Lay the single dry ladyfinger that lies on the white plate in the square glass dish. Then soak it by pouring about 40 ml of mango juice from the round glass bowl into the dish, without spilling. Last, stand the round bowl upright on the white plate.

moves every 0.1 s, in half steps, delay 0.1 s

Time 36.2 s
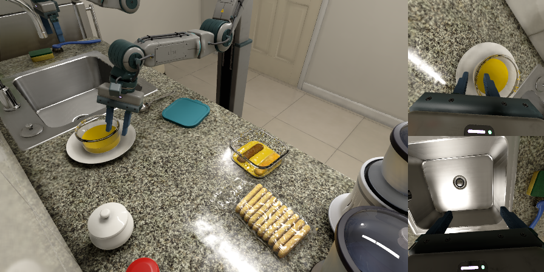C542 R353596497500600500429500570109e412575557 L436622386474592472403476508034e510583470

L537416542
L547412552
L551410556
L550420555
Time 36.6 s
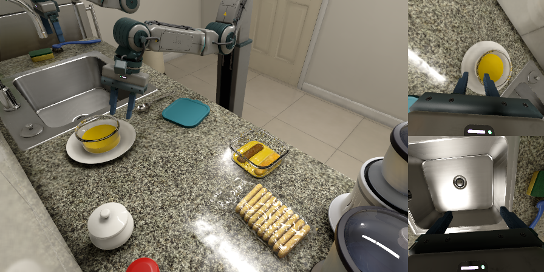C542 R353596497500600500429500570109e412575557 L442609392474592472403476509034e514586472

L543432548
L531450537
L521466524
L511480514
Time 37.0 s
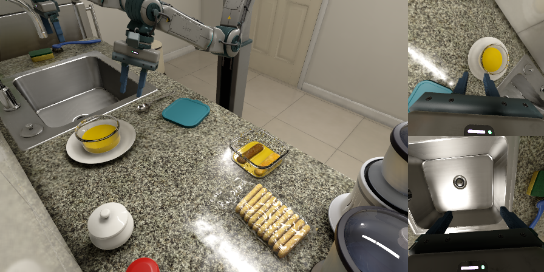C542 R353596497500600500429500570109e412575557 L449598399474592471403475509034e518589473

hold
hold
hold
hold
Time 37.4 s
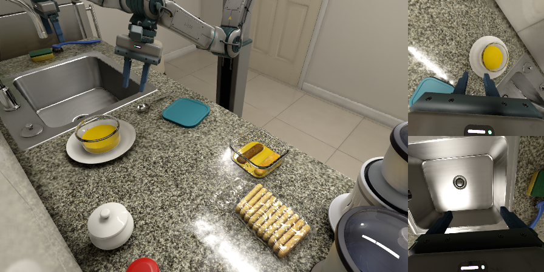C542 R353596497500600500429500570109e412575557 L450596401474592472403476508034e519590474

hold
hold
hold
hold
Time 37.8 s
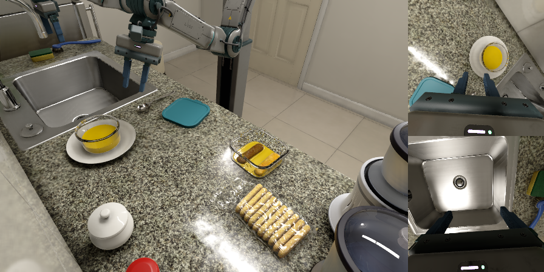C542 R353596497500600500429500570109e412575557 L450596401474592472403476508034e519590474

hold
hold
hold
hold
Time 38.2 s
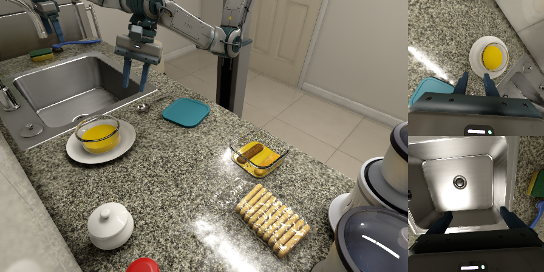C542 R353596497500600500429500570109e412575557 L450596401474592472403476508034e519590473

hold
hold
hold
hold
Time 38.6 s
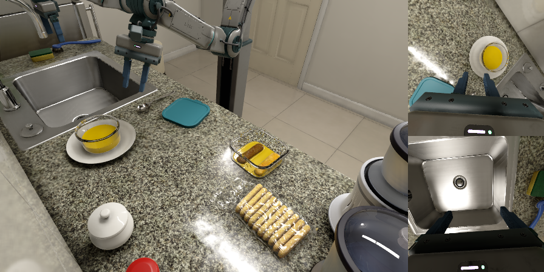C542 R353596497500600500429500570109e412575557 L450596401474592472403476508034e519590473

hold
hold
hold
hold
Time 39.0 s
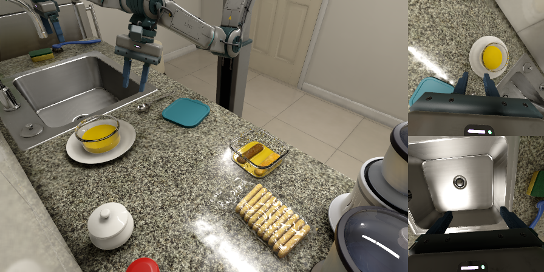C542 R353596497500600500429500570109e412575557 L450596401474592472403476508034e519590473

hold
hold
hold
hold
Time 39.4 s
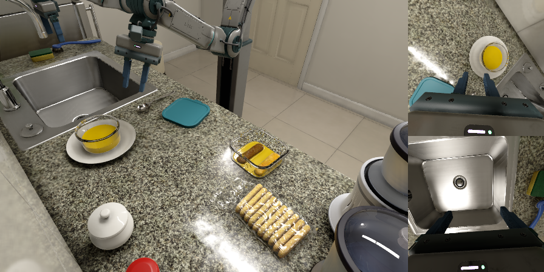C542 R353596497500600500429500570109e412575557 L450596401474592472403476508034e519590473

hold
hold
hold
hold
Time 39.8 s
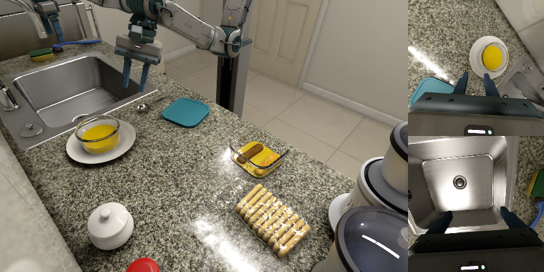C542 R353596497500600500429500570109e412575557 L450596401474592472403476508034e519590473

hold
hold
hold
hold
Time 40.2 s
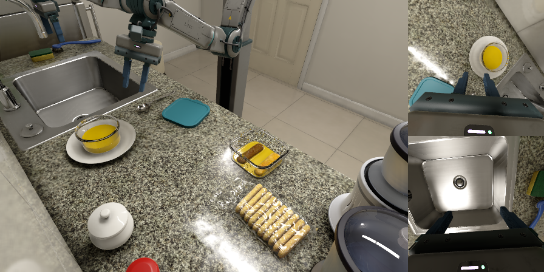C542 R353596497500600500429500570109e412575557 L450596401474592472403476508034e519590473

hold
hold
hold
hold
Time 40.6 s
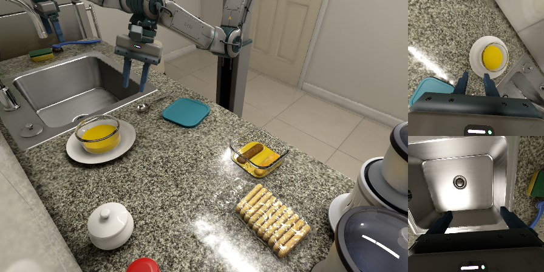C542 R353596497500600500429500570109e412575557 L450596401474592472403476508034e519590473

hold
hold
hold
hold
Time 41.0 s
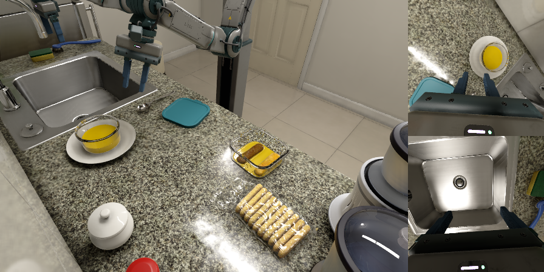C542 R353596497500600500429500570109e412575557 L450596401474592472403476508034e519590473

hold
hold
hold
hold
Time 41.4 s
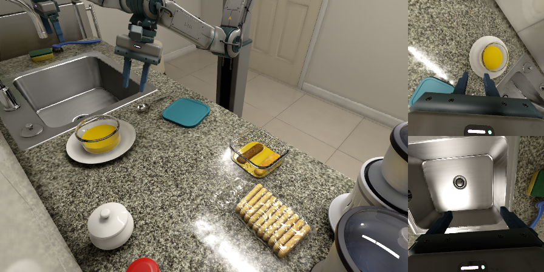C542 R353596497500600500429500570109e412575557 L450596401474592472403476508034e519590473

hold
hold
hold
hold
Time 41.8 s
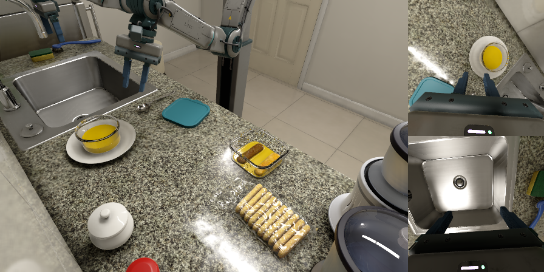C542 R353596497500600500429500570109e412575557 L450596401474592472403476508034e519590473

hold
hold
hold
hold
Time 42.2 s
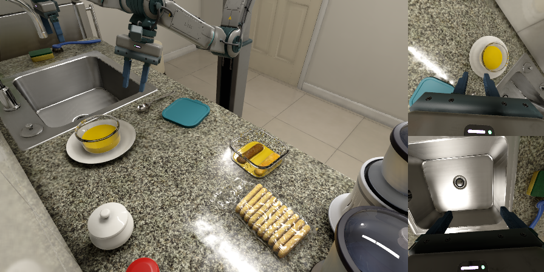C542 R353596497500600500429500570109e412575557 L450596401474592472403476508034e519590473

hold
hold
hold
hold
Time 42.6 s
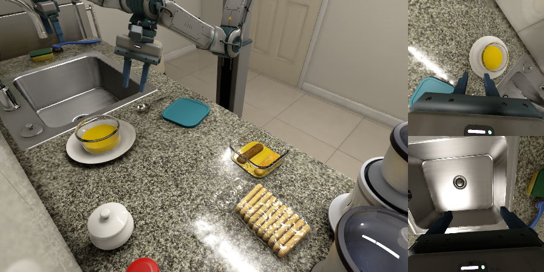C542 R353596497500600500429500570109e412575557 L450596401474592472403476508034e519590473

done
